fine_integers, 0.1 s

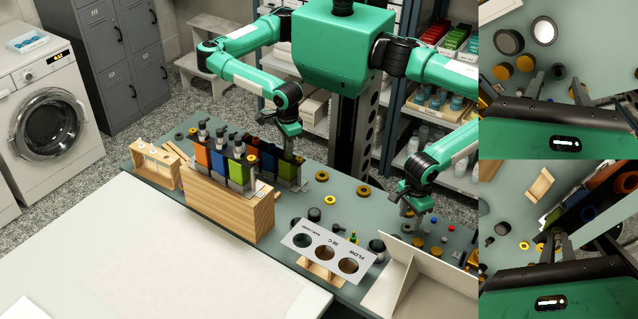R 532 100 150, 0 1 -100, -49 -87 -1, 13. L 498 521 48, 1 0 -100, -50 -87 0, 52. Base. Camera 1535 810 1162, -56 -52 -65, -64 77 -7
53189,10012,15018,-30296,8008,32,1306,49797,52140,4844,-30333,8121,-96,5216,0,0,0

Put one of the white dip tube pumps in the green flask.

53206,10010,14824,-30296,8004,43,2606,49812,52142,4833,-30333,8122,-87,5216,2,-2,-2
